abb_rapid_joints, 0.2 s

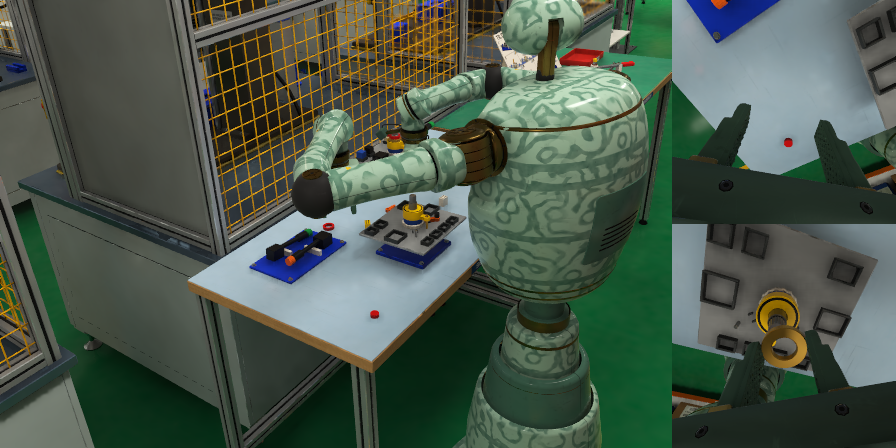R joints 91 -2 -88 94 123 -114 89, 361 85 199, 0 -1 -100, 70 -72 1, 40. L joints 82 74 -76 125 126 -115 60, 369 332 211, 1 1 -100, -48 -88 -1, 62. Torso joints 389. Base. Camera -819 1202 990, 71 -51 -49, -62 -78 -7
T_ROB_R: MoveAbsJ [90.7,-1.7,-88.1,94.2,123.4,-113.5,88.8], vmax, fine, tool0;
T_ROB_R: g_MoveTo 40.2;
T_ROB_L: MoveAbsJ [82.4,73.7,-76.0,125.0,126.1,-115.1,60.1], vmax, fine, tool0;
T_ROB_L: g_MoveTo 61.8;
Set_torso [388.8];
Set_base [0.0,0.0,0.0];

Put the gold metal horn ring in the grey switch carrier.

T_ROB_R: MoveAbsJ [89.9,-3.1,-88.1,92.4,122.0,-112.7,88.1], vmax, fine, tool0;
T_ROB_R: g_MoveTo 30.3;
T_ROB_L: MoveAbsJ [82.4,73.7,-76.0,125.0,126.1,-115.0,60.1], vmax, fine, tool0;
T_ROB_L: g_MoveTo 61.3;
Set_base [0.2,0.3,0.0];
